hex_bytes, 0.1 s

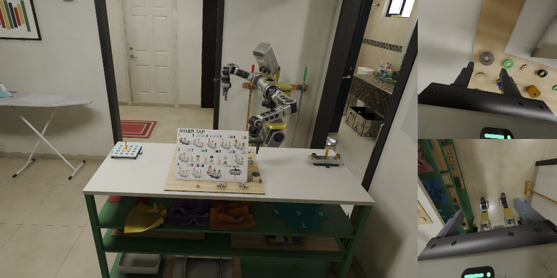R 150 664 2146, 0 100 0, -8 0 100, 110. L 299 831 1519, 0 100 0, -100 0 -3, 58. Base. Camera 927, 1 44 90, 100 -3 0

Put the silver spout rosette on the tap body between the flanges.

8008008008008008000007FC7FB839800800800792800800800
